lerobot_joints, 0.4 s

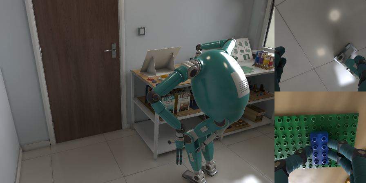R joints 82 107 -63 107 100 -74 22, 450 -458 823, 3 0 -100, 100 2 3, 25, tips 0 -22 145, 12 20 146, -12 20 146. L joints 40 69 -123 108 -30 -45 -92, -8 395 435, 0 -1 -100, 67 -75 1, 126, tips 0 75 145, 12 -74 147, -12 -74 147. Torso joints 361. Base. Camera -774 1496 1480, 69 -62 -38, -67 -74 0
{"right_j1.pos": 82.0, "right_j2.pos": 106.7, "right_j3.pos": -63.3, "right_j4.pos": 106.9, "right_j5.pos": 100.4, "right_j6.pos": -74.1, "right_j7.pos": 21.8, "right_grip.pos": 20, "right_thumb_x.pos": 0.0, "right_thumb_y.pos": -22.1, "right_thumb_z.pos": 144.6, "right_index_x.pos": 11.5, "right_index_y.pos": 20.2, "right_index_z.pos": 146.4, "right_middle_x.pos": -11.5, "right_middle_y.pos": 20.0, "right_middle_z.pos": 146.3, "left_j1.pos": 39.7, "left_j2.pos": 69.4, "left_j3.pos": -122.8, "left_j4.pos": 107.7, "left_j5.pos": -30.4, "left_j6.pos": -45.3, "left_j7.pos": -92.2, "left_grip.pos": 100, "left_thumb_x.pos": 0.0, "left_thumb_y.pos": 75.1, "left_thumb_z.pos": 145.5, "left_index_x.pos": 11.5, "left_index_y.pos": -74.0, "left_index_z.pos": 146.6, "left_middle_x.pos": -11.5, "left_middle_y.pos": -74.0, "left_middle_z.pos": 146.6, "t1.pos": 360.8, "forward.pos": 0.0, "left.pos": 0.0, "turn_left.pos": 0.0}

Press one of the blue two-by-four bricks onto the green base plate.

{"right_j1.pos": 81.1, "right_j2.pos": 106.9, "right_j3.pos": -63.8, "right_j4.pos": 106.9, "right_j5.pos": 101.0, "right_j6.pos": -72.4, "right_j7.pos": 21.4, "right_grip.pos": 8, "right_thumb_x.pos": 0.0, "right_thumb_y.pos": 6.4, "right_thumb_z.pos": 131.0, "right_index_x.pos": 11.5, "right_index_y.pos": -2.9, "right_index_z.pos": 137.4, "right_middle_x.pos": -11.5, "right_middle_y.pos": -1.4, "right_middle_z.pos": 137.4, "left_j1.pos": 39.7, "left_j2.pos": 69.5, "left_j3.pos": -122.9, "left_j4.pos": 107.8, "left_j5.pos": -30.3, "left_j6.pos": -45.3, "left_j7.pos": -92.2, "left_grip.pos": 100, "left_thumb_x.pos": 0.0, "left_thumb_y.pos": 75.1, "left_thumb_z.pos": 145.4, "left_index_x.pos": 11.5, "left_index_y.pos": -74.0, "left_index_z.pos": 146.6, "left_middle_x.pos": -11.5, "left_middle_y.pos": -74.0, "left_middle_z.pos": 146.6, "t1.pos": 360.7, "forward.pos": 0.0, "left.pos": 0.0, "turn_left.pos": 0.0}
